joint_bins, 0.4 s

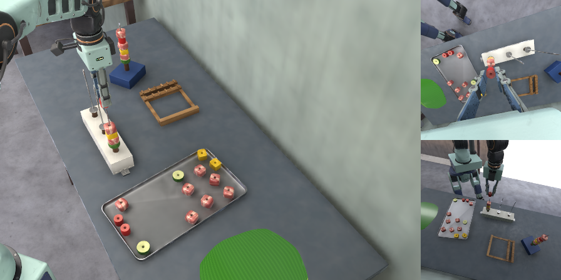R joints 13 29 19 89 -10 65 48, 552 6 271, -1 0 -100, 65 76 -1, 24. Torso joints 377. Base. Camera -187 -550 1042, 65 22 -73, 33 -95 1

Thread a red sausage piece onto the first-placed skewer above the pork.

127 141 126 142 122 101 133 38 128 128 128 128
